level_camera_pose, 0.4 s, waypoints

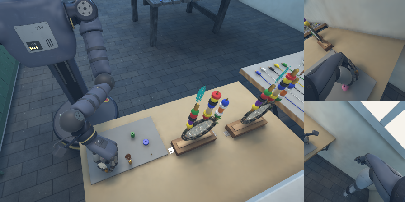R -515 327 170, 0 100 0, 41 0 -91, 96, tips 15 -12 123, 21 106 124, 4 106 125, -13 107 122, -28 104 102. L -156 608 174, -5 94 -34, -99 0 15, 1, tips 15 -34 124, 16 -57 125, 6 -44 71, -10 -40 63, -21 -39 57. Base. Camera 1362, 1 77 64, 100 -2 0
R371582292500600500541500409096t500500500i500500500m500500500r500500500l500500500 L461652293495594466401500515001t500500500i500500500m500500500r500500500l500500500 B500500500

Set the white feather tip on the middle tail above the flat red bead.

L463644296495594466401500515000t501486495i502514495m500500496r500500496l500500497
